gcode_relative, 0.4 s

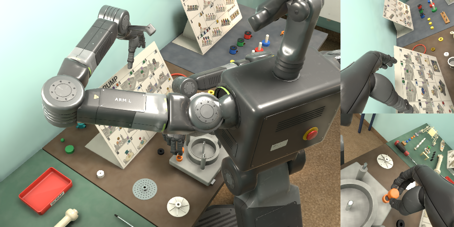R 183 191 918, -9 -1 -100, -72 69 5, 14, tips 14 31 124, 24 63 126, 6 59 124, -10 43 56, -22 42 51. L 418 252 1184, 0 0 -100, -77 64 -1, 96, tips 15 12 123, 21 -106 124, 4 -106 125, -13 -107 122, -28 -104 102. Base. Camera -524 547 1927, 63 -28 -72, -40 -92 1

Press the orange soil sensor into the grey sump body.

T1 G91 G1 X0.4 Y0.4 Z-9.9 A0.0 B0.0 C0.0 S0.0
T1 M100 (thumb) -1.2 -7.7 4.0
T1 M100 (index) 0.1 3.0 1.0
T1 M100 (middle) 0.0 3.0 2.0
T1 M100 (little) -0.7 0.9 -1.9
T2 G91 G1 X-0.1 Y0.4 Z0.0
